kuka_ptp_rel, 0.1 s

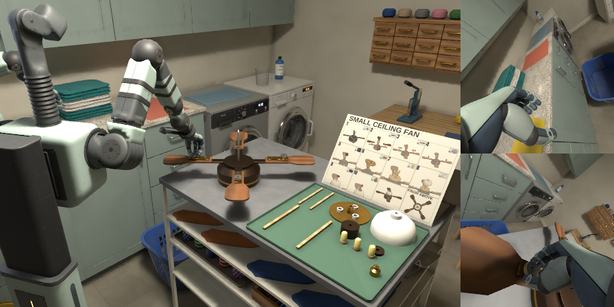R joints 151 4 -6 126 3 12 3, 488 -259 121, 0 0 -100, 98 -17 0, 19, tips 12 23 104, 18 56 106, 3 53 105, -10 48 102. L joints 170 62 44 123 79 -9 -28, 426 331 282, 0 0 -100, -99 -17 0, 48, tips 13 -9 104, 17 -70 106, 4 -70 105, -10 -71 103. Torso joints 726. Base. Camera -704 -768 712, 87 26 -42, 28 -96 -1

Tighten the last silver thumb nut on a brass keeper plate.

R: PTP_REL {A1 -1.09, A2 -4.07, A3 2.46, A4 -1.88, A5 6.01, A6 -5.55, A7 13.60}
R: GRIP(4.0)
L: GRIP(48.2)
